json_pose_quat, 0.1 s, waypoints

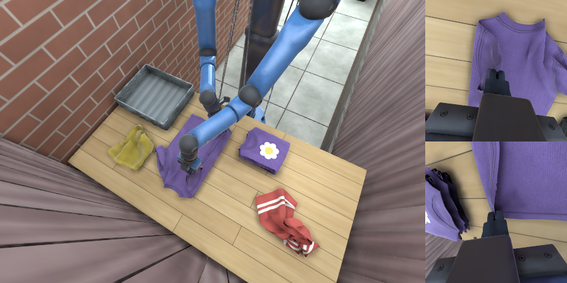R 368 57 51, 0 44 -90, 0 -90 -44, 2. L 662 35 101, 18 0 -98, 0 -100 0, 3. Base. Camera 816 274 977, -34 -23 -91, -51 86 -3
{"right": {"position": [0.368, 0.057, 0.051], "rotation": [0.227, -0.974, -0.002, -0.002], "gripper": 0.002}, "left": {"position": [0.662, 0.035, 0.101], "rotation": [0.001, 0.996, -0.001, 0.092], "gripper": 0.003}, "base": [0.000, 0.000, 0.000]}

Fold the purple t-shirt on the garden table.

{"right": {"position": [0.368, 0.045, 0.044], "rotation": [0.272, -0.962, -0.001, 0.000], "gripper": 0.000}, "left": {"position": [0.662, -0.001, 0.084], "rotation": [0.002, 0.995, -0.001, 0.100], "gripper": 0.002}}
